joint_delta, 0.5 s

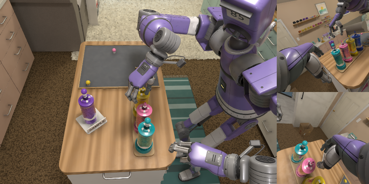R joints 117 16 -71 106 65 -92 62, 473 77 250, 1 0 -100, 91 41 1, 43, tips 15 18 124, 24 76 125, 6 76 125, -10 40 66. L joints 85 113 -62 124 143 -37 -39, 381 321 224, 21 -36 -91, -80 47 -38, 85, tips 15 4 124, 24 -97 125, 7 -97 125, -10 -40 66. Torso joints 453. Base. Camera 622 542 849, -18 -62 -76, -97 23 5

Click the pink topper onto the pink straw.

R455708516629502493510500t500500500i500500500m500500500r500500500 L499500500500499501500500t500500500i500500500m500500500r500500500 B500500500
